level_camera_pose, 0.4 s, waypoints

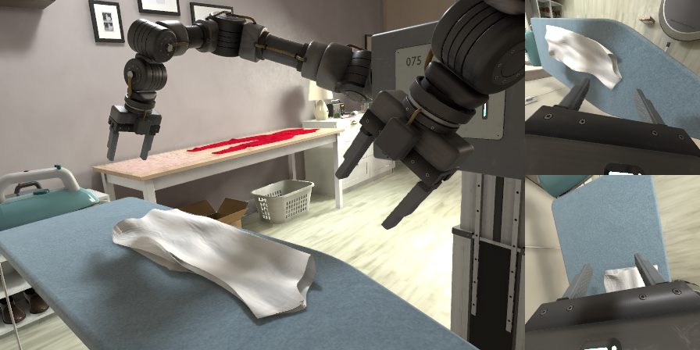R -350 129 932, -41 89 19, 69 17 70, 76. L 124 140 463, -44 79 43, 50 61 -62, 78. Camera 1275, -2 22 98, 100 8 0
R413532483459589519569517570076 L531535366456579543550561438078

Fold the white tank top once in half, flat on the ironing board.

R413531484459589519569517570090 L532534366457579543550561438089
